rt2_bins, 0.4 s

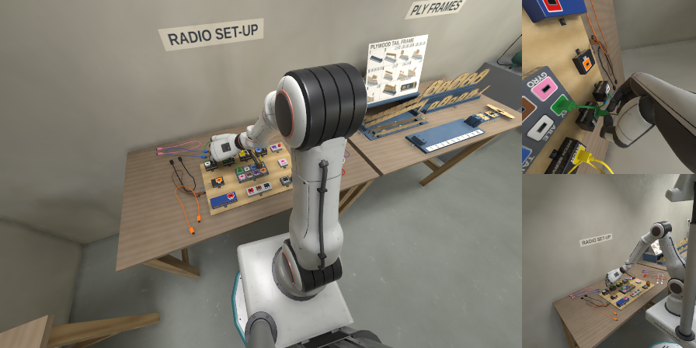R 630 176 66, 66 7 -74, -10 99 0, 0, tips 24 50 155, 26 81 157, 9 61 105, -14 57 94, -30 56 84. Base. Camera 12 139 714, 57 -15 -81, -25 -97 0

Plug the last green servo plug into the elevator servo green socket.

0 127 127 126 128 128 128 255 129 133 124 129 122 124 128 128 126 128 128 126 128 128 127 128 128 128
